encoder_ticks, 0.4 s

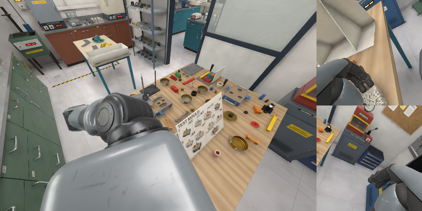R joints 16 61 35 127 -109 115 -158, 398 -312 1359, 0 0 -100, 100 0 0, 96, tips 17 -13 122, 29 106 123, 6 107 125, -18 107 121. L joints -50 40 23 102 94 -61 -89, 170 500 876, 1 1 -100, -70 71 0, 48, tips 17 -15 124, 26 -79 125, 6 -79 124, -13 -40 66. Torso joints 848. Base. Head 70 50. Camera 77 72 1598, 22 60 -77, 94 -35 0
2229,2739,2451,3495,810,3355,255,96,17,-13,122,29,106,123,6,107,125,-18,107,121,1483,2501,2305,3205,3120,1358,1033,48,17,-15,124,26,-79,125,6,-79,124,-13,-40,66,848,0,0,2048,2840,2618

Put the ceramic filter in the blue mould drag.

2229,2739,2451,3495,810,3355,255,96,17,-13,122,29,106,124,6,107,125,-18,107,121,1483,2501,2305,3205,3120,1358,1033,35,17,-21,124,26,-72,125,6,-71,124,-13,-40,66,848,0,0,2048,2840,2618
